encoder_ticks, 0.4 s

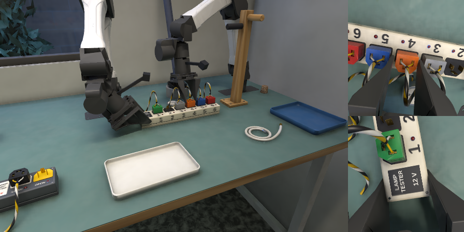R joints -15 -15 152 51 57 74, 209 -206 830, 2 56 -83, 100 -2 1, 60. L joints 80 17 102 60 104 -102, 204 -36 865, 24 1 -97, -2 -100 -2, 37. Camera 847 -369 1156, -83 34 -45, 39 92 -1
1881,1882,3783,2626,2696,2884,60,2957,2238,3205,2727,3231,892,37

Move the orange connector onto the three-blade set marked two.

1881,1882,3783,2626,2695,2884,50,2957,2243,3226,2693,3231,892,37
